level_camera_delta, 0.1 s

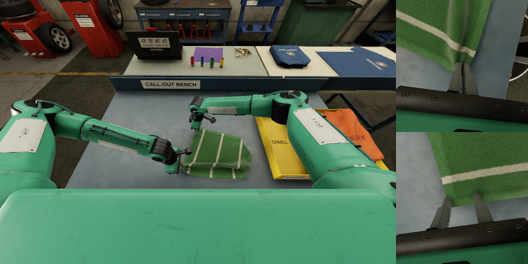R -4 677 468, -1 100 -1, -26 -1 -97, 40. L -81 655 223, 30 95 -1, -5 1 -100, 3. Base. Head 0 56. Camera 1497, 0 83 56, 100 0 0

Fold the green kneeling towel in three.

R500502500 L500500500500500500497 B500500500
